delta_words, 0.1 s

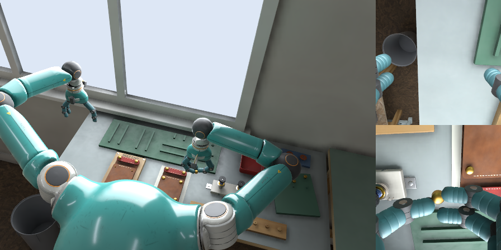R 105 1053 792, 0 100 -1, -97 0 23, 4, tips 0 -12 130, 12 11 132, -12 6 129. L -381 1028 1037, -1 100 1, 97 1 -24, 106, tips 0 62 145, 12 -61 147, -12 -61 147. Base. Camera 1158, 5 71 70, 100 -7 0

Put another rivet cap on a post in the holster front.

R left 52 away 10 tipaway 0 close 4t500503498i500494496m500500500 L right 0 tipaway 0 open 1t500500500i500500500m500500500 B500500500
